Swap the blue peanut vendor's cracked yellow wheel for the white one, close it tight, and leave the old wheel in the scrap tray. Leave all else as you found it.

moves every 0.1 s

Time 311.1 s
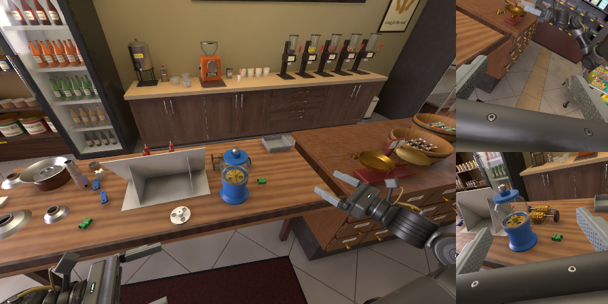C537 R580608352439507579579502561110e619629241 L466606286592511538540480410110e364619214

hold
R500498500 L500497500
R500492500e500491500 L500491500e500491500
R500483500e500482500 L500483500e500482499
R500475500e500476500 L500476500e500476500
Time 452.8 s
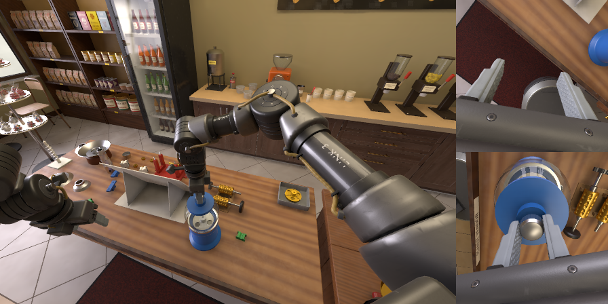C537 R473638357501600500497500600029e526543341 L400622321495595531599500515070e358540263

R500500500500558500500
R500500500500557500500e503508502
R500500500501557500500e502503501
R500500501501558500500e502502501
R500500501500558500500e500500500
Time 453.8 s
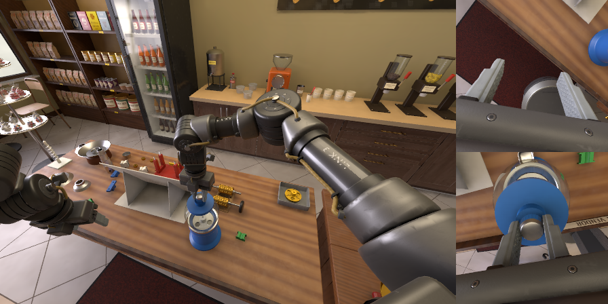C537 R473638357500600500592500462029e528547343 L400622321495595531599500515070e358540263

R500500501500557499500e498498499
R500500501500557499500e498498499
R500500501500558500500e498498499
R500500501500557500500
R500500500500558500500e500500500
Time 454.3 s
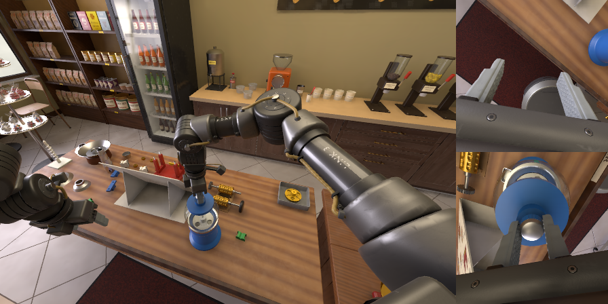C537 R473638357500600500518500402029e528547343 L400621321495595531599500515070e358540263

R500500500500557500500e500499500
R500500500500557500500e498497499
R500500500500557500500
R500500500500557500500e500500500
R500500500500554500510
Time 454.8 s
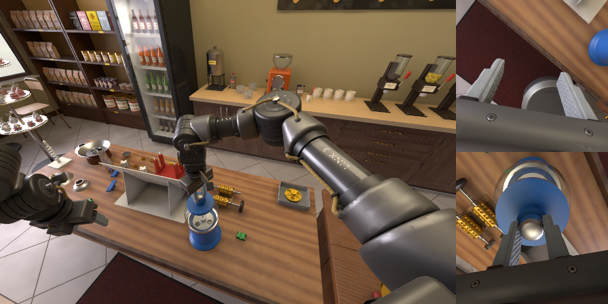C537 R473638357500600500434500425029e528547343 L400621321495595531599500515070e358540263

R500500500500535500508
R500500500500516500500
hold
hold
hold
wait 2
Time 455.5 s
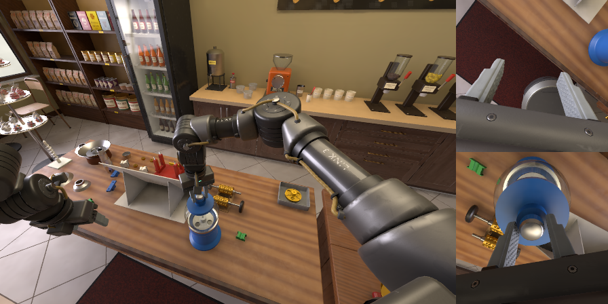C537 R473638357500600500409500458037e528549343 L400622321495595531599500515070e358540263

R500500500500478500500e497491498
R500500500500456500500
R500499500500444500500
R500500500500443500500
R500500500500443500500e495486496
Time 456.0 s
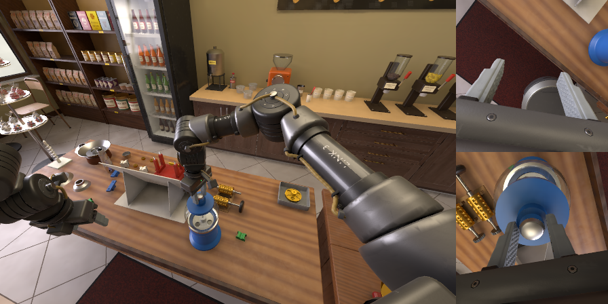C537 R473638357500600500456500410037e527544342 L400621321495595531599500515070e358540263

R500500500500443500500
R500499500500443500500
R500499500500442500500
R501500500500443500500
R501500500500443500500e498494498
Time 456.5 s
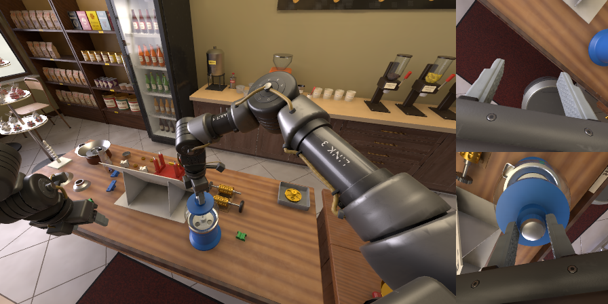C537 R473638357500600500552500415037e525537340 L400621321495595531599500515070e358540263

R501500500500443500500e498498499
R500500500500443500500e501502501
R500500500500443500500
R500500500500443500500e500500500
R500499499500443500500e500500500
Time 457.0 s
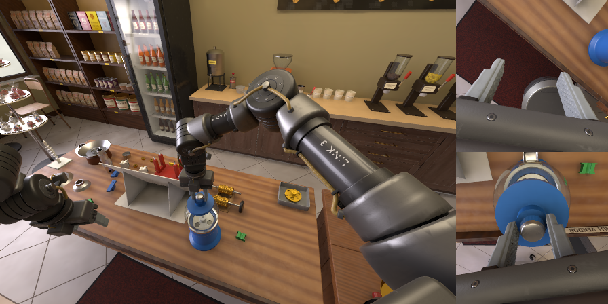C537 R473638357500600500600500497037e524537339 L400622321495595531599500515070e358540263

R500500499500443500500e500500500
R500500500500442500500e500500500
R500500500500442500500e500501500
R501500500500442500500e500500500
R500500500500442500500e501500500
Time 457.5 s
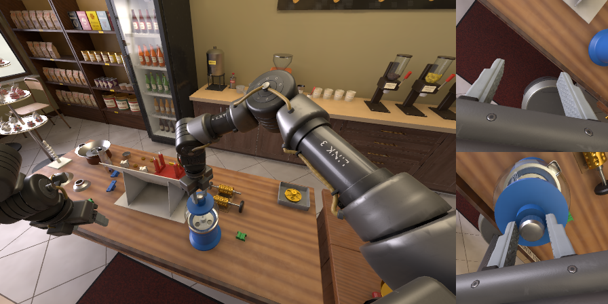C537 R473638357500600500557500582037e524537339 L400622321495595531599500515070e358540263

R500500500500443500500e501499500
R500500499500443500500e500500500
R500499500500442500500e501499500
R500500500500443500500e502501501
R500500500500443500500
